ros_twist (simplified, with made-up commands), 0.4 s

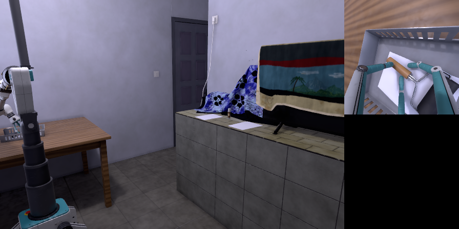R -47 -797 773, -45 27 -85, 74 -43 -52, 45, tips 0 -34 200, 23 13 199, -23 12 200. Base. Camera 164 1663 1403, -61 -76 -22, -78 63 -2

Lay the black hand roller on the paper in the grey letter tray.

twist: {linear: {x: 0.000, y: 0.002, z: 0.053}, angular: {x: 0.00, y: 0.00, z: 0.00}}
gripper: {position: 0.045}
thumb: {thumb_x: 0.000, thumb_y: 0.000, thumb_z: 0.000}
index: {index_x: 0.000, index_y: 0.000, index_z: 0.000}
middle: {middle_x: 0.000, middle_y: 0.000, middle_z: 0.000}
cmd_vel: {linear: {x: 0.000, y: 0.000}, angular: {z: 0.000}}
